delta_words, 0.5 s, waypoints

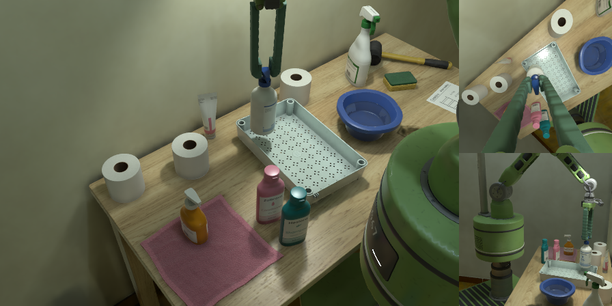R 78 658 958, 0 100 0, 99 0 14, 20. Camera 942, -1 71 70, 100 2 0

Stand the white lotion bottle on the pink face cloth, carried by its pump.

R left 25 up 105 near 96 tipaway 0 close 20
